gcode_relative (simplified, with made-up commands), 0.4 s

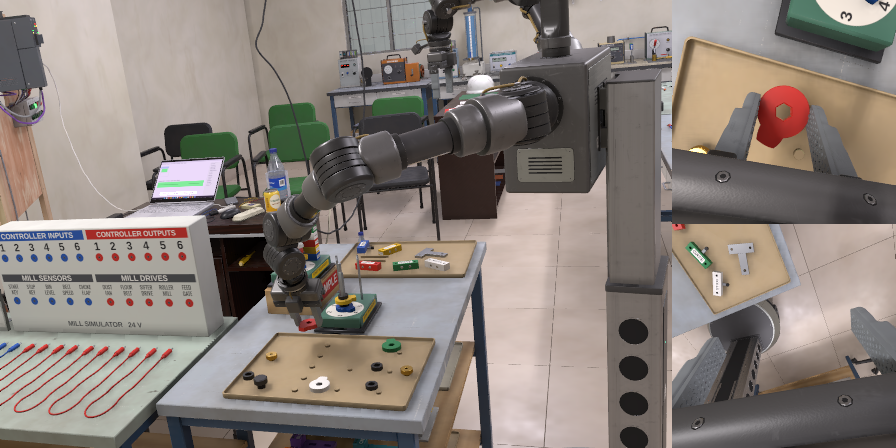R 469 -425 488, 0 0 -100, 0 -100 0, 110. L 564 360 73, 8 -42 -90, -98 -19 0, 41. Base. Camera -280 1692 746, 47 -84 -27, -88 -45 -12

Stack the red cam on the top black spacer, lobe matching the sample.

T2 G91 G1 X-8.2 Y-68.4 Z68.3 A0.0 B-0.1 C8.0 S26.2
